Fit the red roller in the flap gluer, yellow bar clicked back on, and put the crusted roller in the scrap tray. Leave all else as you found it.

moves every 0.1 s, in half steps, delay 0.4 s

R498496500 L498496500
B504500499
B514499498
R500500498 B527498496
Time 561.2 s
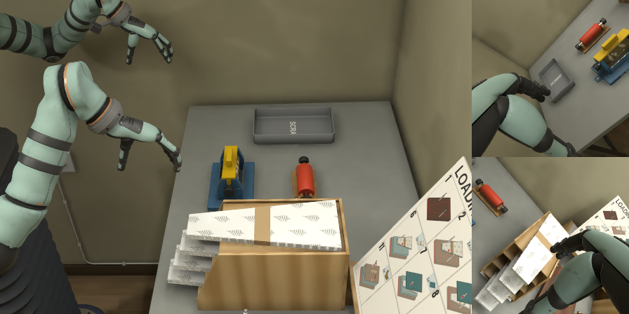C537 R453653449500600500600500501080t513490603i518589604m503590605e392657406 L437664565500600500400500499081t513510603i518411604m503410605e365666597

B539497495
R515506497 B549497493
B555496492
B556496492
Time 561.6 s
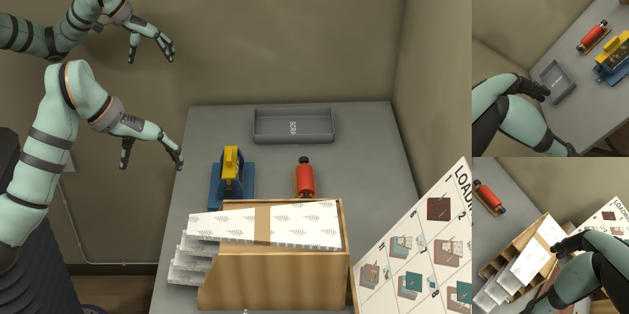C537 R455652448501600500600499500080t513490603i518589604m503590605e394657405 L439663565501600500400501500081t513510603i518411604m503410605e368666597

B554496493
B548496493
B539497494
B527498496
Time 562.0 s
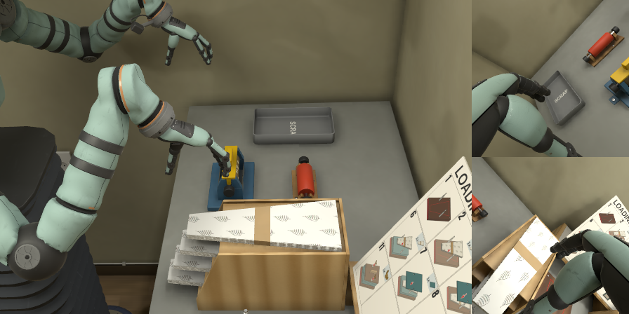C537 R478654444500600500600500498080t513490603i518589604m503590605e413657403 L465664560500600500400500502081t513510603i518411604m503410605e391666594

B515499498
L490494501
hold
hold
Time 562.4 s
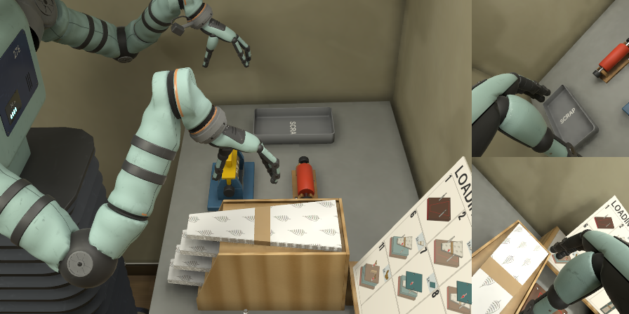C537 R497654439500600500600500496080t513490603i518589604m503590605e432657399 L486664556499600500400499504081t513510603i518411604m503410605e414666592

hold
hold
hold
hold
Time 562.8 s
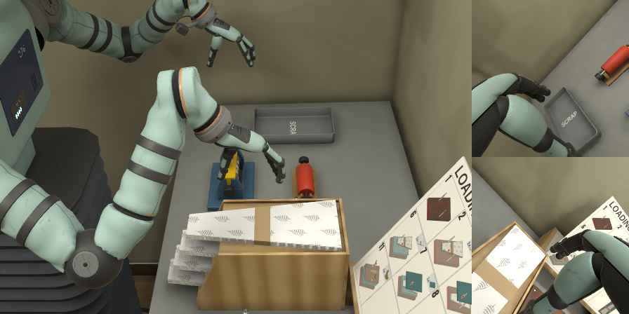C537 R497653439500600500600500496080t513490603i518589604m503590605e435657398 L487664556500600500400500504081t513510603i518411604m503410605e418666591

hold
R494496501 L496496499m500501500
R495500509t500506501i500494501m500494500 L504502503500502498500t500494501i500506501m500506500
R493506521t500511501i500489501m500488500 L513512510501506496500t500489501i500511501m500512500
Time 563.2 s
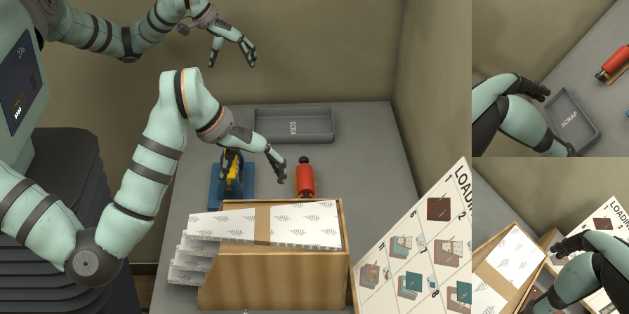C537 R499654439500600500600500496080t513490603i518589604m503590605e436657398 L488664555500600500400500504081t513510603i518411604m503410605e418666591

R490516541t500511501i500488501m500488500 L527528520499510494500t500489501i500512501m500512500
R487524561t500512500i500489500m500488500 L539540528499512490500t500491500i500508500m500507500
R483530580t500511500i500489500m500488500 L542546530500514488500t500485501i500508501m500504500
R479534590t500512500i500489500m500488500 L542544530500514488500t500499500i500501500
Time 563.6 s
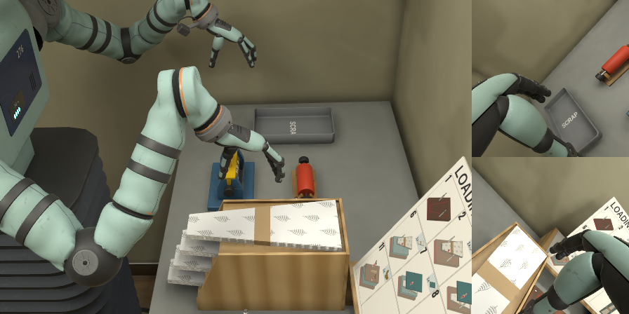C537 R498654440500600500600500496080t513493604i518585605m503586605e436657399 L489665556501600500400501505080t513507604i518415605m503414605e418667591

R479536594t500512500i500489500m500488500 L531532523499510490500t500495500i500503500m500503500
R479538594t500507500i500497500m500498500 L518518515499506492500t501477496i500515498m500509499
R479538592t502524495i500486497m500493498 L507506505501504496500t500501499i500499499m500502500
R479536592t500501500i500497500m500497500e507502553 Li500497500
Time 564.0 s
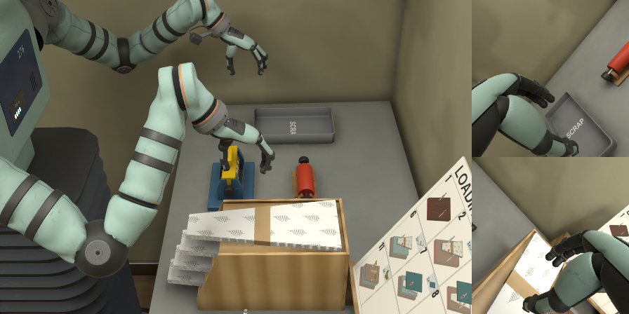C537 R495660455500600500600500496051t513507605i518570606m503571605e437660406 L498674562507600499401507515055t513493605i518427606m504424605e414672587

R481536592t500506499i500493499m500496500e519478537
R481538594t499492502i500504501m500500501e530458529 Lm500499500
R479536592e527462540 Lt500502500
R479536590502502500500e510482558
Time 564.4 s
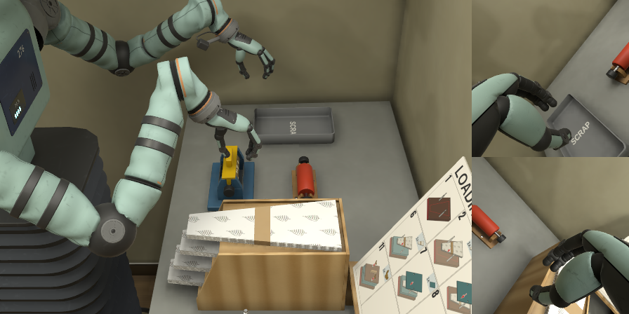C537 R491669476500600500600500496023t513524603i518558605m503562605e437663419 L502679565511599498403511519041t513484604i518432605m504429605e413674587

R481538590t500498500e498492570
R481540588e492492572
R486544573e492494559
R493548551e498488540
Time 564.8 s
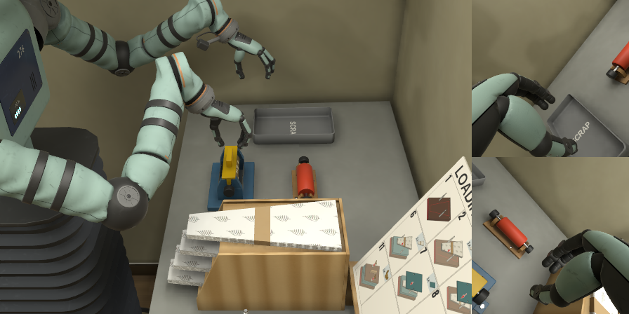C537 R487678497500600499600500496028t513519605i518560605m503561605e442657428 L502679565511599498403511519054t513494604i518428606m504427605e413674587

R500540526e503486519
R503524508e505488507
R500510500e502494500
R498500498
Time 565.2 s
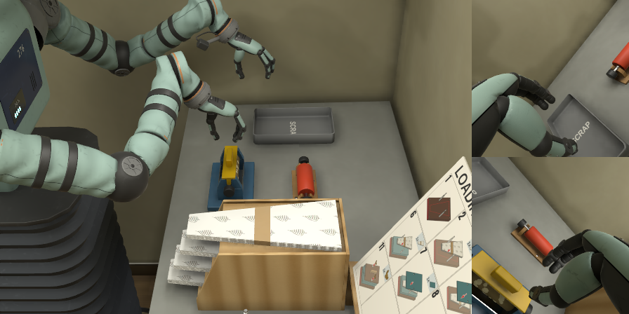C537 R483689515500600499600500495030t512518605i518561605m503561605e441656443 L502679565511599498403511519054t513494604i518428606m504427605e413673586

hold
hold
hold
hold
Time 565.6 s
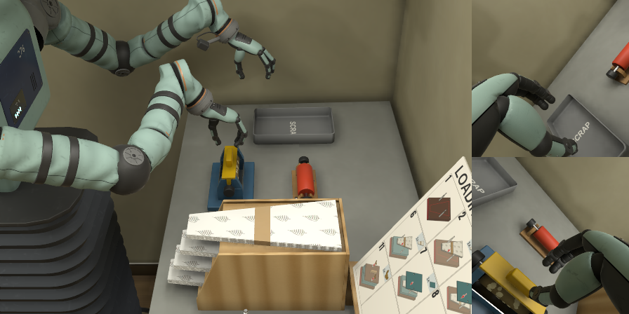C537 R484694518500600500600500495030t512518605i518561605m503561605e441653446 L502679565511599498403511519054t513494604i518428606m504427605e413674586

R496494497 L497494495
L497492495
L497494495
hold
R498496498
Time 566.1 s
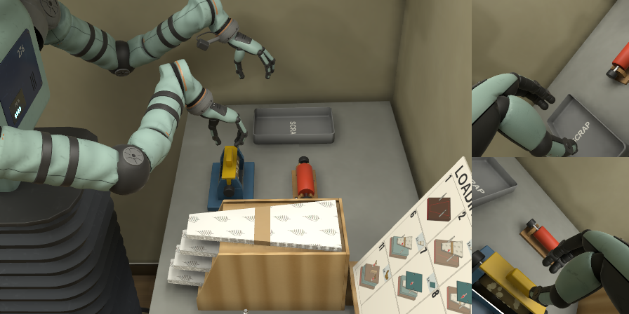C537 R484694518500600500600500495030t512518605i518561605m503561605e441653446 L502679565511599498403511519054t513494604i518428606m504427605e413674586

hold
R498502498
R498510498e504492499
R498522498e508486497
R500532498t500502500i500498500m500498500e502494498
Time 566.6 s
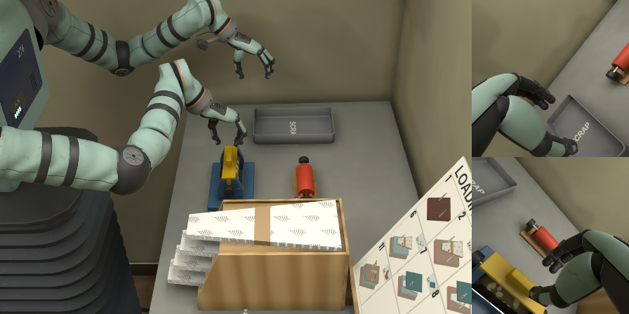C537 R484694518500600500600500495030t512518605i518561605m503561605e441653446 L502678564511599498403511519054t513494604i518428606m504427605e413673586

R500536498t500506500i500495500m500495500e496504501
R498534498500498500500i500495500m500495500e499500504
R496526497t500505500i500495500m500495500e502494502
R498516498t500505500i500495500m500495500e504492503
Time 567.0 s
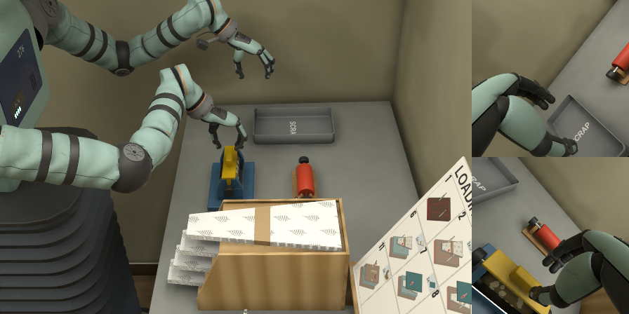C537 R484698518500600500600500495030t512518605i518561605m503561605e442652445 L502678564511599498403511519054t513494604i518428606m504427605e413673586

R498506498t500504500i500495500m500495500e504494503
Rt500505500i500495500m500495500e502498502
Rt500505500i500494500m500494500
Rt500504499i500497499m500498499
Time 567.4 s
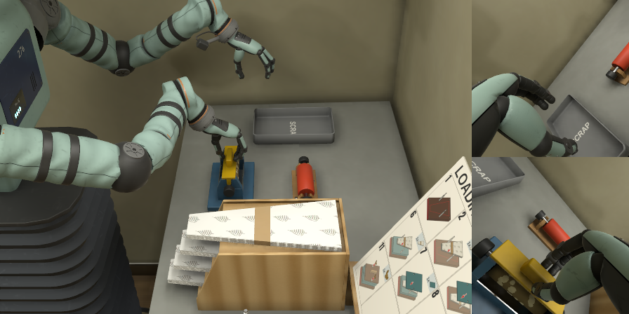C537 R484705518500600500600500496018t513524605i518555605m504555605e442652446 L502678564511599498403511519054t513494604i518428606m504427605e413673587

Rt502518493i499488495m500494497
Rt504531484i499480490m500489494
Rt505537478i499476487m501487493
R498490498t505535479m501487493
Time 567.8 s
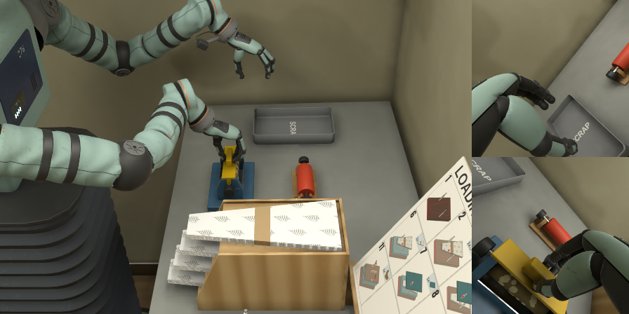C537 R485706518500600500600500496011t513527605i518551606m503551606e442651446 L502678564511599498403511519054t513494604i518428606m504427605e413674587

R498482498t506536479i501475487m501486493
R498476498
R496474497t505535479
R496486497
hold
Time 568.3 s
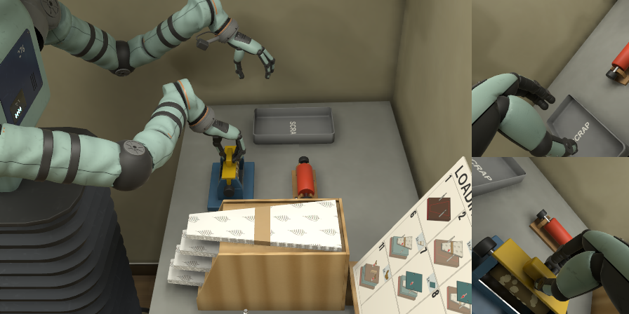C537 R484706518500600500600500496008t512530604i516550605m504550605e442651446 L502678565511599498403511519054t513494604i518428606m504427605e413674587

hold
R498486498
R498470498t504530484i499479490m501488494
R497450492t503526488i499482492m501490495
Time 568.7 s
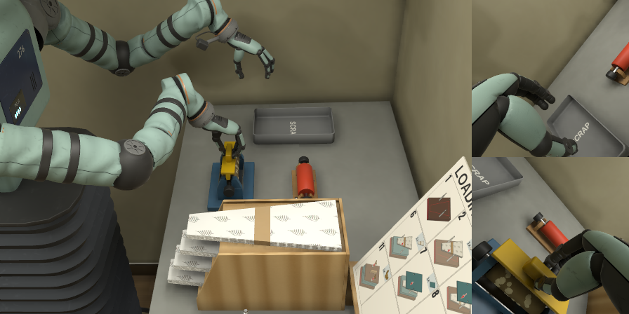C537 R484702518500600500600500496007t513530604i517550605m503550605e443650445 L502678564511599498403511519054t513494604i518428606m504427605e413674587

R496432485t502523490i499484493m501491496 L496496497
R496416473t502520491i499486494m501492496e520470473 L493500489
R495408461500500498500t501519493i500487495m501492497e522466459 L489504476500498502500
R494418441501494496500t501518493i500488495m500493497 L482512455499494504500e499516476
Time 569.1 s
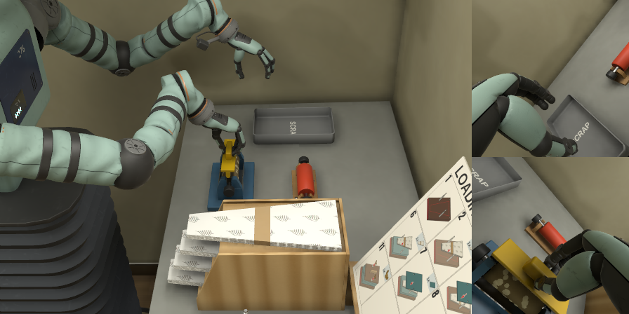C537 R484700518500600500600500496007t513530604i517550605m503550605e444649445 L502678564511599498403511519054t513494604i518428606m504427605e413674587

R493434420501486496500t501517494i500489496 L475518434501494504500e497524463
R491456404501480494500 L469524417501492506500
R490474396501476492500t501516494m501494497 L465530406501490508500
R491482394501474492500i499490496 L463532404501490508500
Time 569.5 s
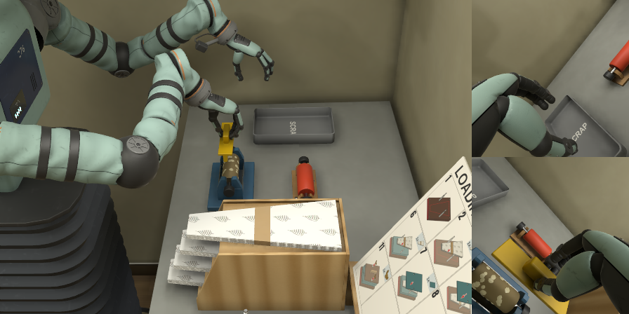C537 R484683512501600500600499496008t513529604i517550605m504550605e448644438 L501679562510599498402511519054t513494604i518428606m504427605e413674586

R490484398499474492500 L463532406501492506500
R491484408499478494500i499491497 L464538408501492506500
R493486422499480494500 L468546415499492506500
R494492445499486496500t502515495 L473554432499494504500
